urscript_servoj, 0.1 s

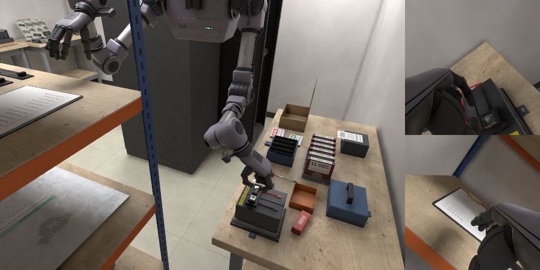R joints 38 23 123 -155 106 -170, 536 -224 543, 26 -2 -97, 96 5 26, 96, tips 15 -12 123, 26 105 124, 5 106 125, -16 106 122, -40 102 103. L joints 15 2 73 -35 -90 92, 479 394 150, -1 0 -100, 4 -100 0, 7, tips 15 -31 109, 22 -62 109, 5 -43 74, -11 -40 66, -27 -37 59. Torso joints 749. Base. Camera 1144 476 755, -79 -33 -52, -39 92 0
servoj([0.6687, 0.4030, 2.1445, -2.7116, 1.8581, -2.9644]) # right
rq_move(0) # right
set_thumb([0.015, -0.012, 0.123]) # right
set_index([0.026, 0.105, 0.124]) # right
set_middle([0.005, 0.106, 0.125]) # right
set_ring([-0.016, 0.106, 0.122]) # right
set_little([-0.040, 0.102, 0.103]) # right
servoj([0.2681, 0.0336, 1.2695, -0.6147, -1.5654, 1.6088]) # left
rq_move(236) # left
set_thumb([0.015, -0.031, 0.109]) # left
set_index([0.022, -0.062, 0.109]) # left
set_middle([0.005, -0.043, 0.074]) # left
set_ring([-0.011, -0.040, 0.066]) # left
set_little([-0.027, -0.037, 0.059]) # left
set_torso([0.749])
set_base([0.000, 0.000, 0.0000])

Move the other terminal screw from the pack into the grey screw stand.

servoj([0.6693, 0.4033, 2.1433, -2.7100, 1.8581, -2.9637]) # right
servoj([0.2864, 0.0273, 1.1930, -0.6215, -1.5169, 1.6497]) # left
set_thumb([0.016, -0.030, 0.109]) # left
set_middle([0.005, -0.043, 0.073]) # left
set_ring([-0.012, -0.041, 0.065]) # left
set_little([-0.027, -0.037, 0.060]) # left
set_base([0.000, 0.000, 0.0001])
